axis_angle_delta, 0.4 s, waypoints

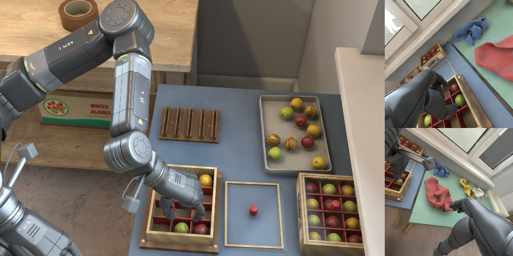R 429 -76 187, 0 0 -100, 100 -9 0, 96, tips 15 -12 123, 21 106 124, 4 106 125, -13 107 122, -28 104 102. L 575 153 74, 1 0 -100, -96 -29 -1, 21, tips 15 -22 124, 15 -72 126, 6 -43 73, -9 -39 64, -21 -39 59. Camera 801 -382 1034, -24 61 -76, 93 36 0

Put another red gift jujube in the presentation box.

right position: 0.0 0.1 0.0; rotation: -0.81 0.59 0.05 0.1
left position: 5.5 14.0 1.4; rotation: 0.46 -0.88 0.10 3.4; gripper: 2.1; thumb: 0.0 0.0 0.0; index: 0.0 0.0 0.0; middle: -0.1 0.0 0.1; ring: -0.1 -0.1 0.1; little: 0.0 0.0 0.1
